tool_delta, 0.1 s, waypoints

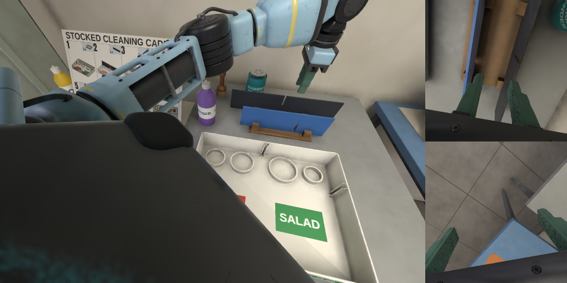R 492 196 -238, 0 100 0, -62 0 78, 110. L 278 297 461, 0 100 0, 21 0 98, 35. Base. Head 52 52. Camera 1282, 0 78 62, 100 0 0

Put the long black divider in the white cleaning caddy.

R500500500 L511518519500500499500 B500500500 E499500
